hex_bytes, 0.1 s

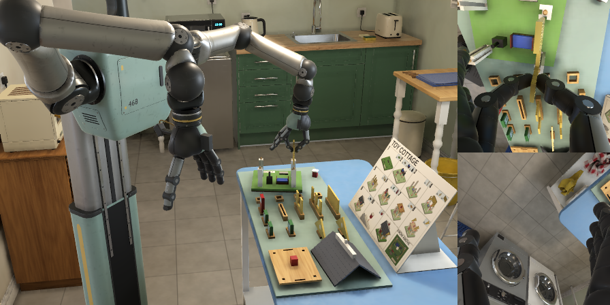R -93 480 948, 0 100 0, 57 0 82, 126, tips 0 -75 145, 23 74 147, 0 74 147, -23 74 147. L 234 743 1789, -13 99 1, 99 13 -9, 0, tips 0 10 144, 23 -78 145, 0 -7 146, -23 -86 142. Base. Camera 1722, -1 39 92, 100 3 0

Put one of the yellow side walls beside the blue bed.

80080080080080080000080080080080080080080080080080080080080480181A7F08217FDFFF800800800800800800800800800800800800800800800
